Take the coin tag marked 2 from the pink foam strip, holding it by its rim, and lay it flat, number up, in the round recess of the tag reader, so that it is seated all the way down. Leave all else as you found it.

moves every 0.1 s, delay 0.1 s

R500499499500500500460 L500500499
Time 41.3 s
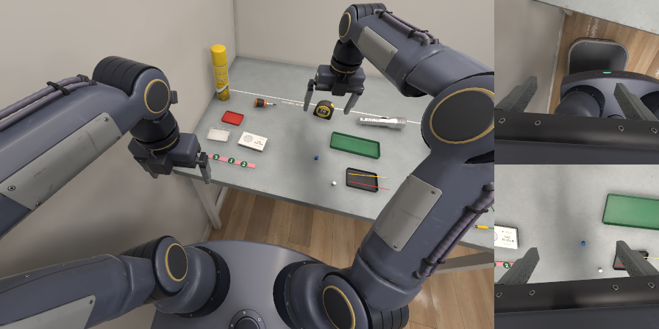C557 R561607370500600500599500487110e569542292 L464601308500600500599500488110e432535237

R498499498500497500460
R493499497500492500460
R485500494500487500500 L500499499
R477501491500483500460
R468502487500481500460
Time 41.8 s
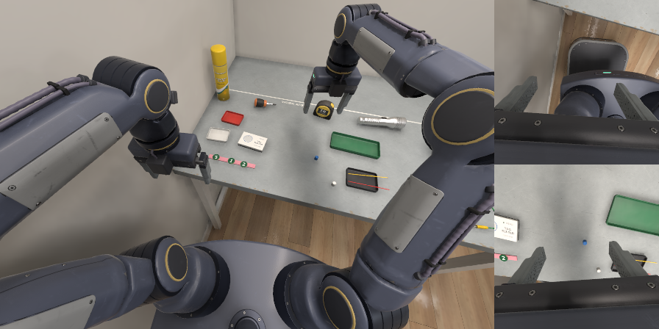C557 R554609371500600500600500500083e566543294 L461602311500600500599500487110e429536240

R463503485500480500464
R459505484500480500500
R459507485501480500500
R460509485500481500500
R461510485500481500500
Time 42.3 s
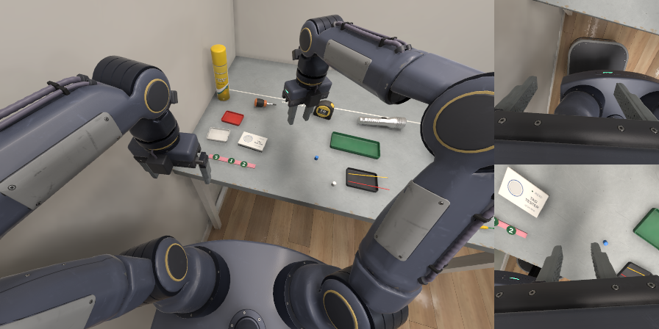C557 R537610361500600500594500535040e566539289 L464601308500600500599500488110e432535237

R462512485500480500500
R462514485500480500500
R463516485500481500500
R462518485500480501500
R464519486500480501500
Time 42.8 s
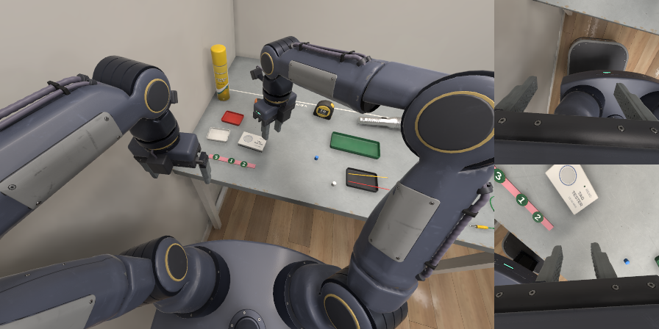C557 R517618354501600500576499565040e560540291 L464601308500600500599500488110e432535237

R466522487500481500500
R469526488500481500500
R471530488500480500500
R479529491500480500500
R486528493500480501500
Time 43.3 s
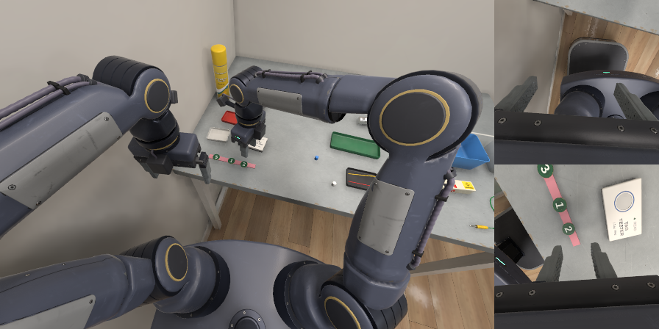C557 R501631348501600500549500587040e553543296 L464601308500600500599500488110e432535237

R493521497500483501500
R498514498501487500500
R499506499501492500500
hold
hold
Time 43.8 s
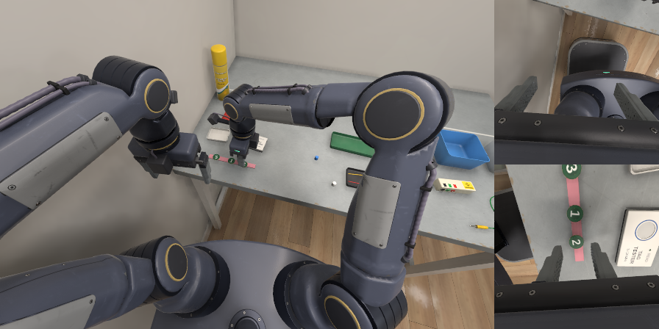C557 R498640347500600500526499596040e551546301 L464601308500600500599500488110e432535237

hold
R501500499500500500500
R501500499500500500495
R501502499
R501504498
R501509498
R501513498
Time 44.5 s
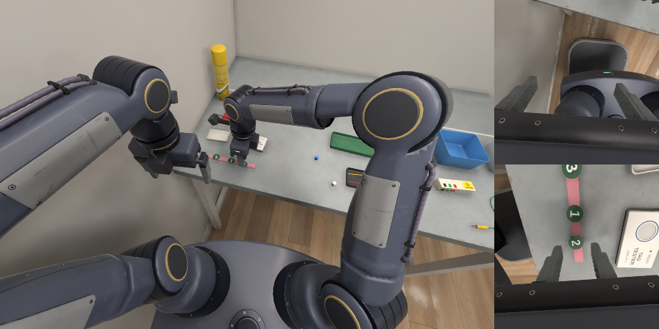C557 R498641347500600500526500596035e551547302 L464601308500600500599500488110e432535237

R501514499
R501511499
R501508499
R500505499
hold
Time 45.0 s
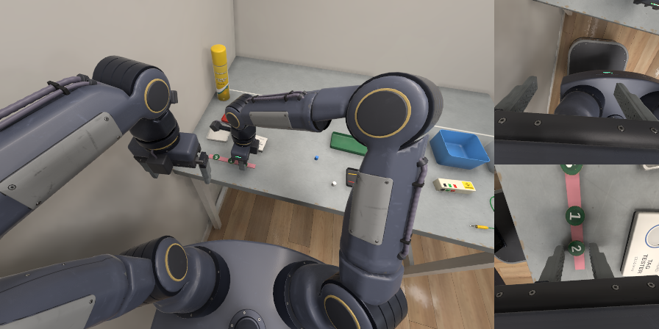C557 R499647347500600500527500596035e550548303 L464601308500600500599500488110e432535237

hold
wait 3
R501499498
hold
hold
R501499499500500500487
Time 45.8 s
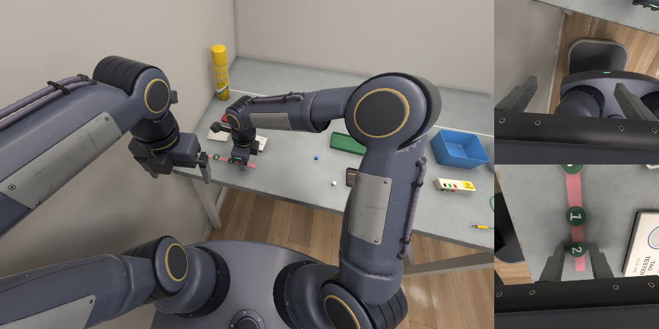C557 R499647347500600500526500596035e550548303 L464601308500600500599500488110e432535237

hold
hold
R500499499
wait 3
R500496500
R501490501
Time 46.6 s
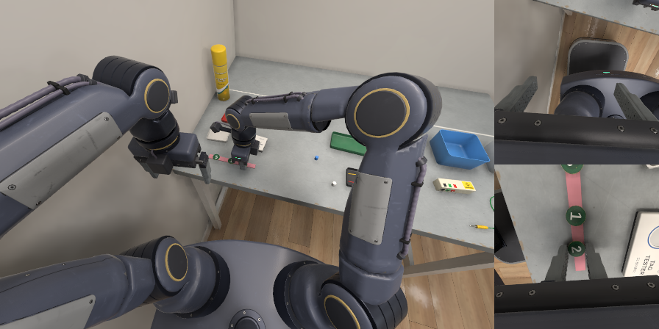C557 R499647347500600500526500596025e550548303 L464601308500600500599500488110e432535237

R502482508
R503475519
R505475534
R507482545
R508493548
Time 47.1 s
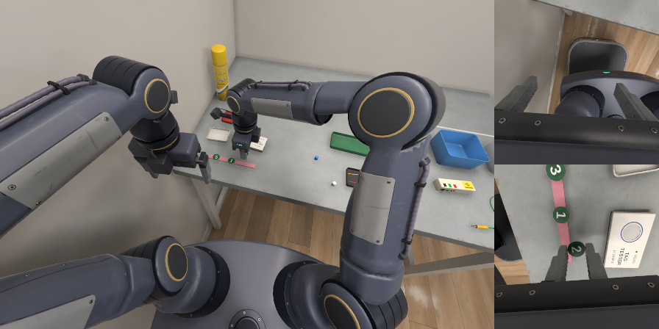C557 R500638355500600500526500596025e551549304 L464601308500600500599500488110e432535237

R506504542
R504511528
R503513515
R501509505
hold
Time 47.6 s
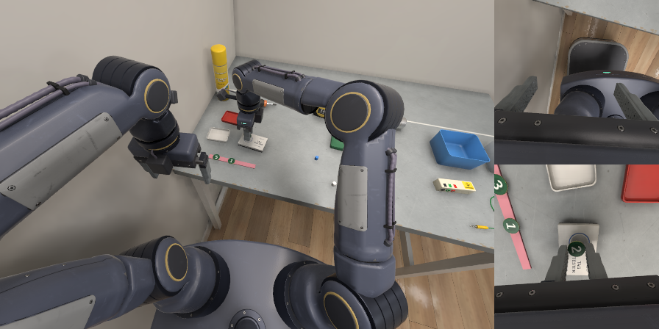C557 R500641376500600500527500596025e545560316 L461602311500600500599500487110e429536240

hold
R501499499
hold
R501501499
R501504499
R501506500
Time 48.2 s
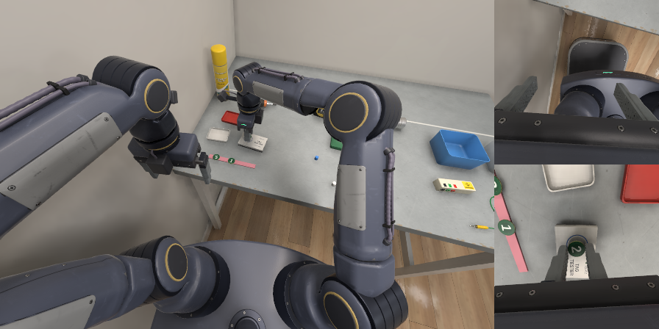C557 R503641373500600500526500596025e548559314 L464601308500600500599500488110e432535237

R501507500
R501506499
R501504499
hold
hold
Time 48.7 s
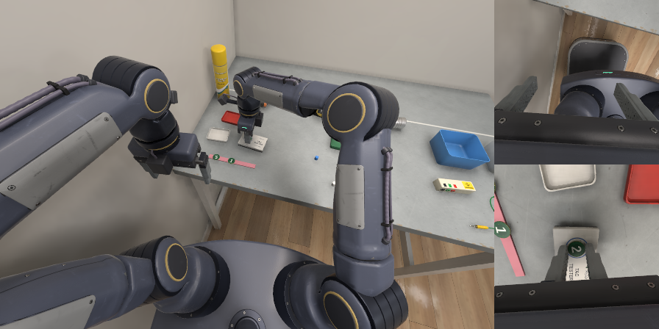C557 R503644373500600500526500596025e548560315 L464601308500600500599500488110e432535237

hold
R500498500
R500496500
hold
R500499499
R500502499
hold
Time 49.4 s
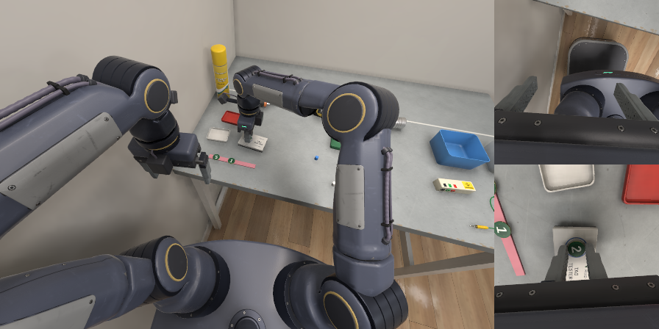C557 R503644374500600500526500596025e548560314 L464601308500600500599500488110e432535237

R501501499
hold
hold
R501500499500500500512
hold
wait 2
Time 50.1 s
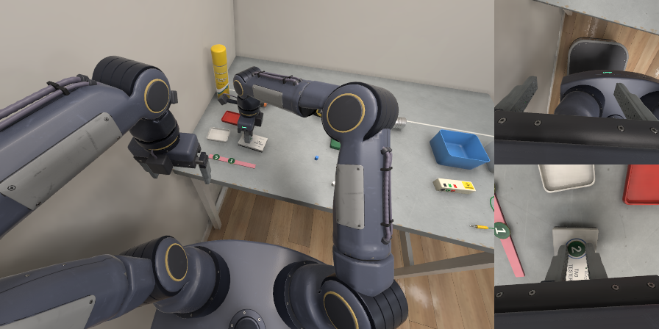C557 R503644374500600500527500596030e548560315 L464601308500600500599500488110e432535237

hold
R500500499
R500497499500500500514
R500492499
R500482499
R500470499
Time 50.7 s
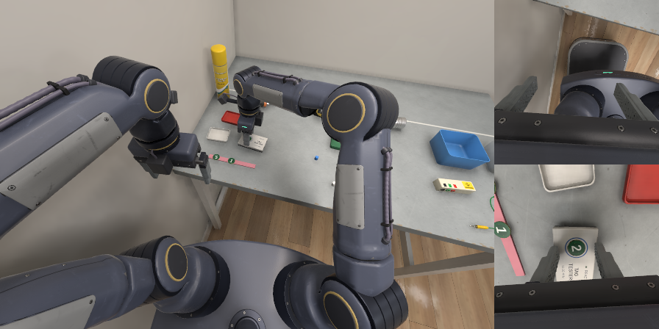C557 R500645376500600500527500596050e544561317 L461602311500600500599500487110e429536240

R500460499
R500452499
R500455499
R500468499
R500483499
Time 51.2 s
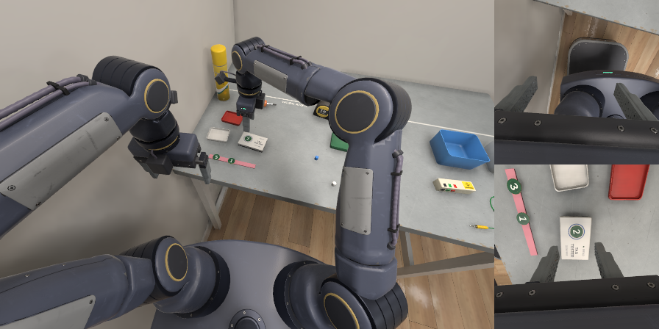C557 R503624374500600500527500596050e548555310 L464601308500600500599500488110e432535237

hold
R501498499
hold
hold
hold
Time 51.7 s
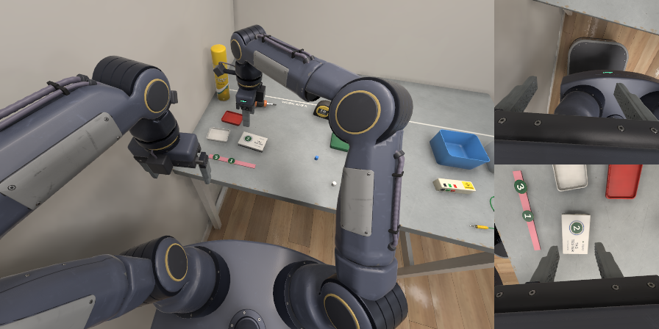C557 R503620373500600500526500596050e547554309 L464601308500600500599500488110e432535237

hold
hold
hold
hold
hold
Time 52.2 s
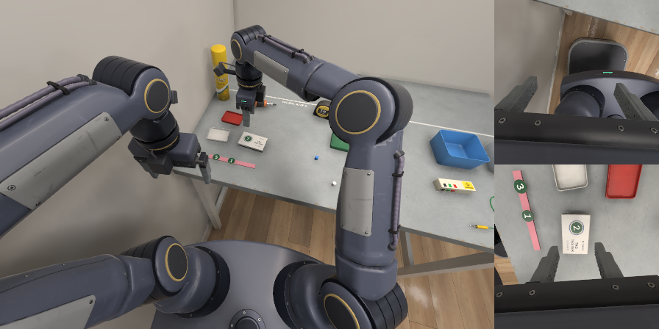C557 R503620374500600500527500596050e547554310 L464601308500600500599500488110e432535237

done
